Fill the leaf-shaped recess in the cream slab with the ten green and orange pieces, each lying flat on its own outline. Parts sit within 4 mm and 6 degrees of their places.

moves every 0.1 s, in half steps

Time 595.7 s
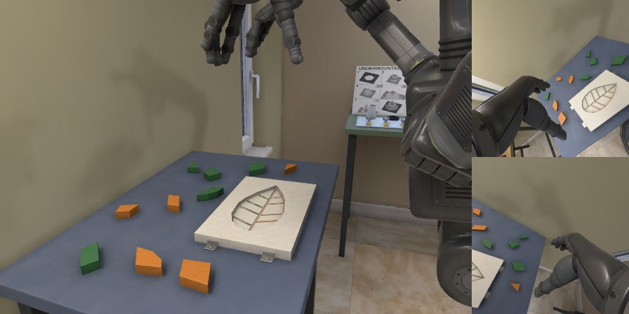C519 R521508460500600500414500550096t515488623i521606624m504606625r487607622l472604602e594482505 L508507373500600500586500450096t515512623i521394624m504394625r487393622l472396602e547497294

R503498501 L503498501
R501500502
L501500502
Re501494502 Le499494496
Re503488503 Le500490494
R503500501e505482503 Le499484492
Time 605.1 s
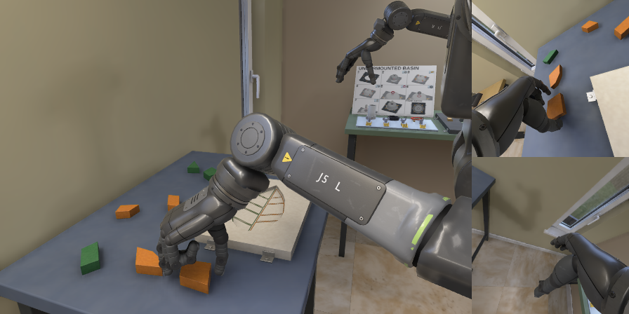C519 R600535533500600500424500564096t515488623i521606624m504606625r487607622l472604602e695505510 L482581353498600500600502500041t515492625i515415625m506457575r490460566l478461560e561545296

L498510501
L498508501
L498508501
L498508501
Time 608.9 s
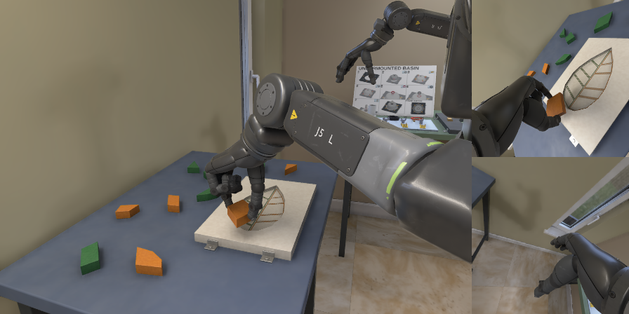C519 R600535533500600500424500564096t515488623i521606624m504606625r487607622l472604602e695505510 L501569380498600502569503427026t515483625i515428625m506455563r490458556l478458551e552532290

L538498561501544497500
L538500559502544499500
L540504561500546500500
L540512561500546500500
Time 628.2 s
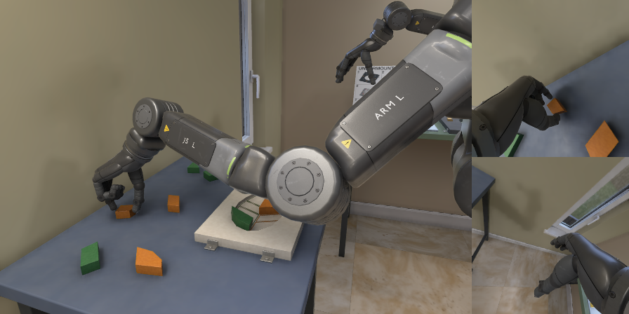C519 R600535534500600500424500564096t515488623i521606624m504606625r487607622l472604602e695505510 L439581405497600500597503478023t515480624i515427625m506456574r490459566l479461560e524548350

Lt500496500i500505500
Lt500496500i500505500
Lt500496500
Lt500499500i500502500
Lt500495499i500506499m500500499r500500499l500500499
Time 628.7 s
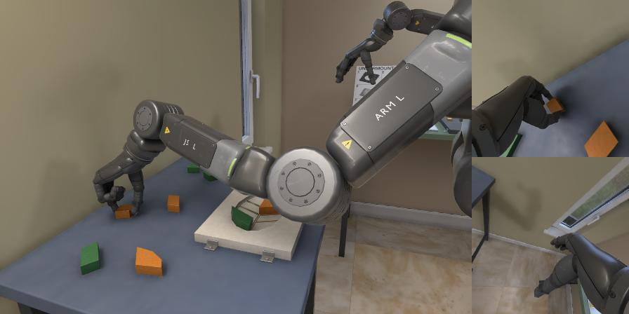C519 R600535534500600500424500564096t515488623i521606624m504606625r487607622l472604602e695505510 L439582405497600501597503478017t515476625i515432626m506456574r490459566l479461560e524548350

L499490498t501491498i501510497m500500497r500500497l500500497
L499480498500502500500l501500497
L502462499500510500500t501489497i502511497m500500497r500500497
L506452500500520500500i501510498m500500497r500500497l501499497
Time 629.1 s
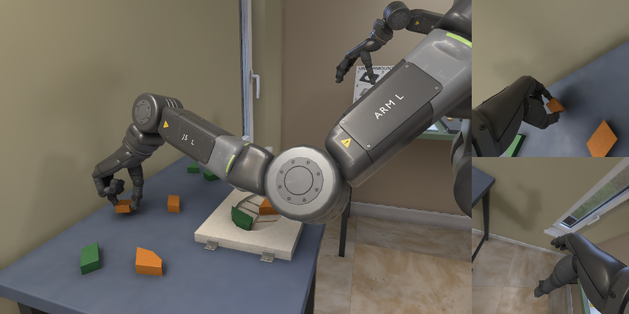C519 R600535534500600500424500564096t515488623i521606624m504606625r487607622l472604602e695505510 L439578406497600501597503474015t515475624i516433625m506456570r490460562l479461557e523548349

L516448499500532500500m500500497
L525456500502540499500m500500497r500500497
L534468502501544497500t500490498m500500497r500499497l500500498
L540480502501546497500
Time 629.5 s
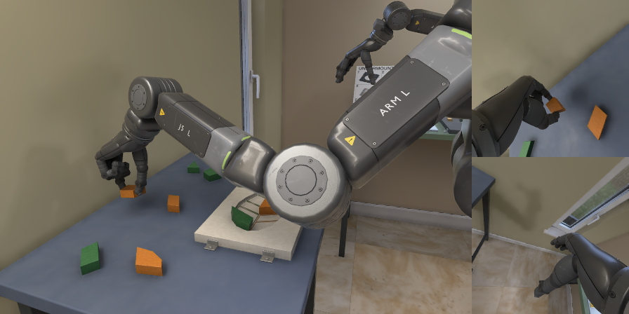C519 R600535534500600500424500564096t515488623i521606624m504606625r487607622l472604602e695505510 L444570406498600501587503451015t515475624i515433625m506456567r490459559l479460554e522546344

L542488501500546500500m500500497r500499497l500500498
L542496501500546500500
L542498501500544500500
L541498504501544497500m500499498r499499499l500499499
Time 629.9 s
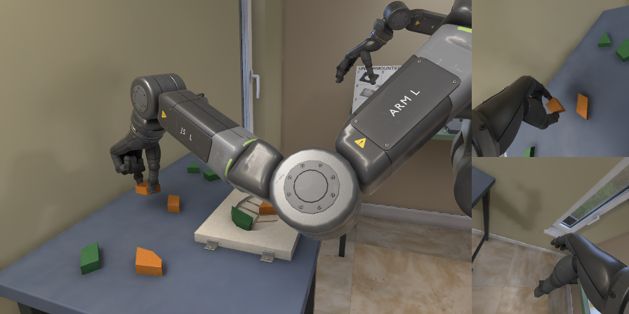C519 R600535534500600500424500564096t515488623i521606624m504606625r487607622l472604602e695505510 L453569406498600502569503428015t515475624i515433625m506456564r490459557l479460552e523545338

L543500503501544497500
L543500503501546497500
L543500503500544500500
L541498504500544500500
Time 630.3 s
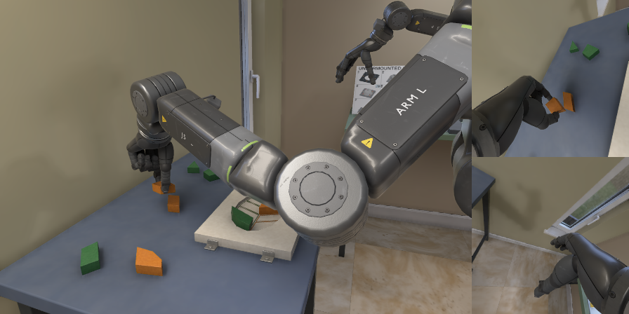C519 R600535534500600500424500564096t515488623i521606624m504606625r487607622l472604602e695505510 L460569407499600503549503413016t515475624i515433625m506455563r490458556l478459551e524545334

L543500503500544500500
L542500501500546500500
L543500503499546498500
L543498503501546497500
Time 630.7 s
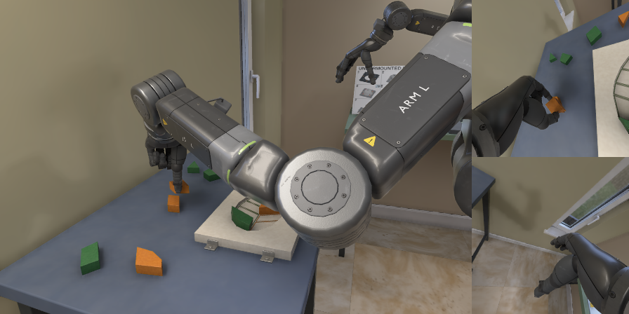C519 R600535534500600500424500564096t515488623i521606624m504606625r487607622l472604602e695505510 L469569408499600502517503402016t515475624i515433625m506455563r490458556l478459551e524544332

L541498504501544497500
L543498503500544500500
L541500504500544500500
L543500503500544500500
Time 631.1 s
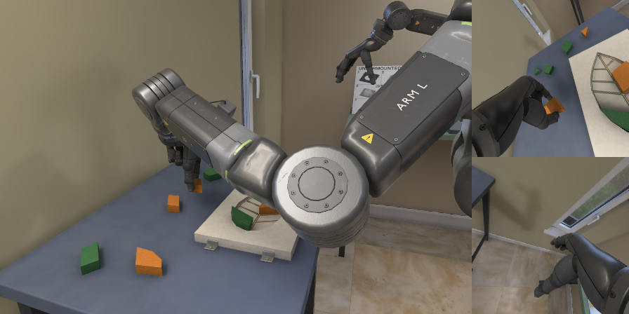C519 R600535534500600500424500564096t515488623i521606624m504606625r487607622l472604602e695505510 L477569409500600503489503401016t515475624i515433625m506455563r490458556l478459551e523543332

L543500503499544498500
L543498503499546498500
L541498504499544498500
L541500504499544498500
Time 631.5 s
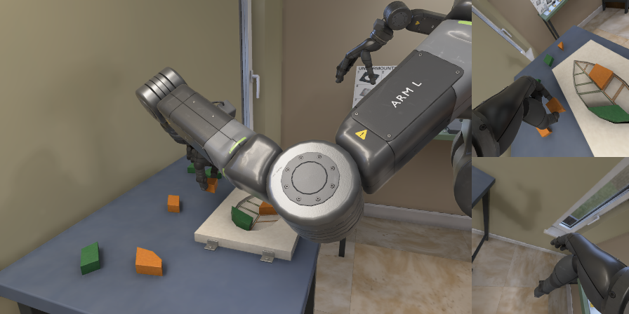C519 R600535534500600500424500564096t515488623i521606624m504606625r487607622l472604602e695505510 L485569409501600502461503408016t515475624i515433625m506455563r490458556l478459551e522542333

L543498503500544500500
L543498503500546500500
L543498503500546500500
L543500503499544498500
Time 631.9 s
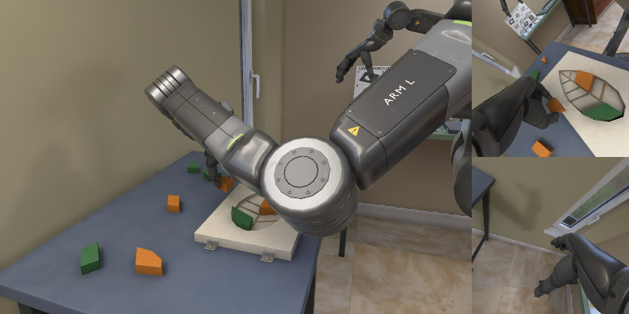C519 R600535534500600500424500564096t515488623i521606624m504606625r487607622l472604602e695505510 L493569410501600502436502424016t515475624i515433625m506455563r490458556l478459551e521542336

L541500504499544498500
L543500503499544498500e487488511
L541498504502546499500e483478505
L543498503500544500500e477470501
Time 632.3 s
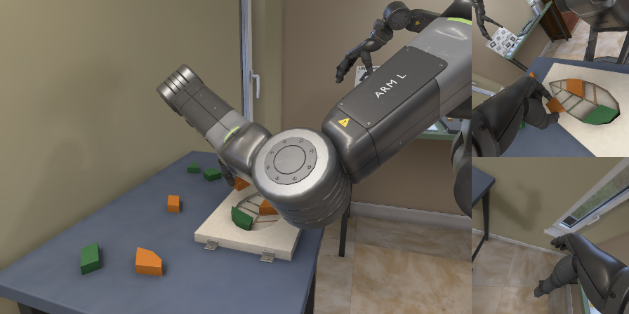C519 R600535534500600500424500564096t515488623i521606624m504606625r487607622l472604602e695505510 L502569411502600502416503445016t515475624i515433625m506455563r490458556l478459551e519540338

L543498503499544498500e476466504
L543500503499544498500e474464504
L540498502501544497500e478468509
L543500503502546499500e480472515
